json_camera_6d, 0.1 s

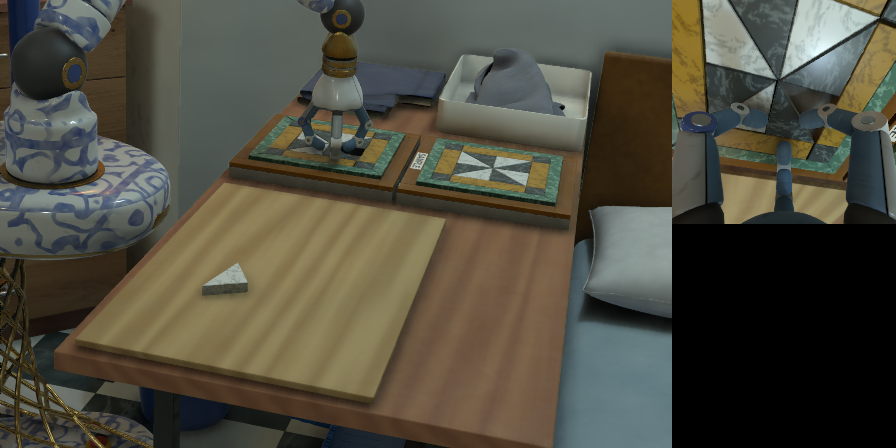R -3 -125 1973, -6 90 44, 87 26 -42, 38, tips 0 -28 132, 23 13 132, -23 13 132. Base. Camera 723, 7 -91 -40
{"arm": {"position": [-0.003, -0.125, 1.973], "rotation": [0.486, -0.358, 0.797, 0.872, 0.258, -0.416], "gripper": 0.038, "thumb": [0.000, -0.028, 0.132], "index": [0.023, 0.013, 0.132], "middle": [-0.023, 0.013, 0.132]}, "base": [0.000, 0.000, 0.000]}

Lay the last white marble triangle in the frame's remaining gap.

{"arm": {"position": [-0.003, -0.125, 1.973], "rotation": [0.486, -0.358, 0.797, 0.872, 0.258, -0.416], "gripper": 0.046, "thumb": [0.000, -0.031, 0.132], "index": [0.027, 0.015, 0.132], "middle": [-0.027, 0.016, 0.132]}, "base": [0.000, 0.000, 0.000]}
